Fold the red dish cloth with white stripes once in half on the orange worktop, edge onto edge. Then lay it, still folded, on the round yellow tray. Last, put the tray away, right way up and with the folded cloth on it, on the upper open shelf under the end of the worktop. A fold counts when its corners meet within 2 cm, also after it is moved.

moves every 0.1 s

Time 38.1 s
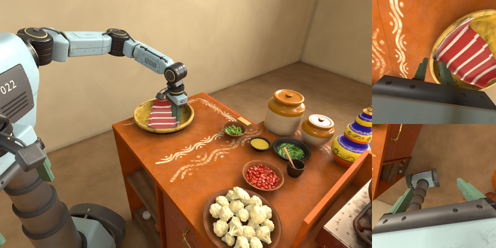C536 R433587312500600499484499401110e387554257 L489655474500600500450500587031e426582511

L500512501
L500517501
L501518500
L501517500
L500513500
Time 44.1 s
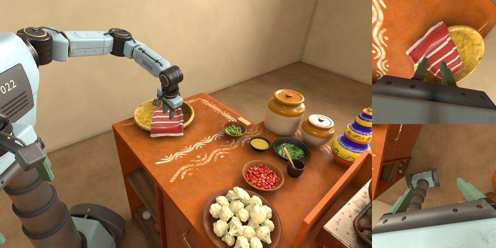C536 R433587312500600499484499401110e387554257 L478651478492597524431478569033e426580511

L456496531492482486500
L456501532492482487500
L457504531491482487500
L458506529490483488500
L459508529490484489503e440471510
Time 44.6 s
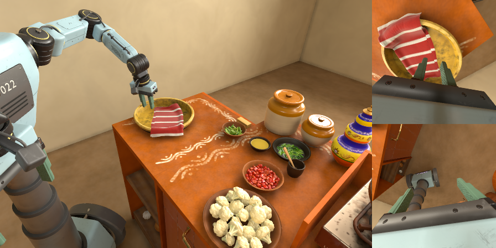C536 R433587312500600499484499401110e387554257 L454652495513599507410508543033e390566529

L460510529490484490500e443474504
L463510527490484490500
L470508522491487492500
L479506516494491494500
L489504508497495497500
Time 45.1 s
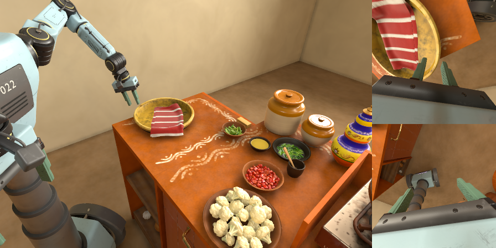C536 R433587312500600499484499401110e387554257 L436656508528596496405529515036e367555528

L496501503
hold
hold
L503509501500501501500
L505518502500501502500
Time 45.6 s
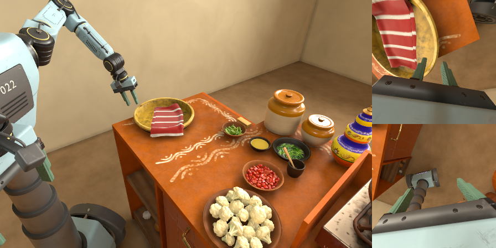C536 R433587312500600499484499401110e387554257 L435658509529596496405529514036e367555528

L506522502501500503500
L506523502
L505521501500500501500
L504518500500500501500
L504515500
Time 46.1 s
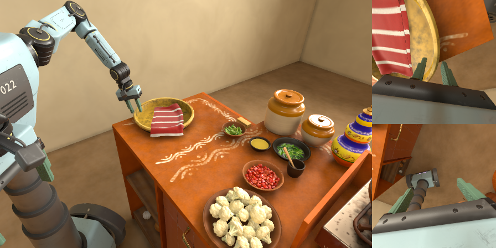C536 R433587312500600499484499401110e387554257 L438670509525597496404526514036e377561530

L504513500
L502507500
hold
hold
hold
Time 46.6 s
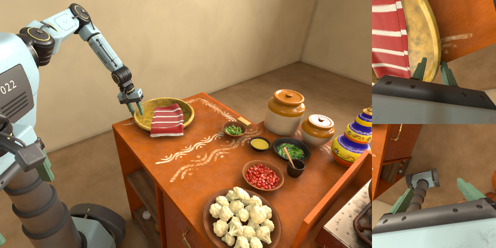C536 R433587312500600499484499401110e387554257 L439673509525597496404525514036e380563530

L500500500500500500464
hold
hold
hold
hold
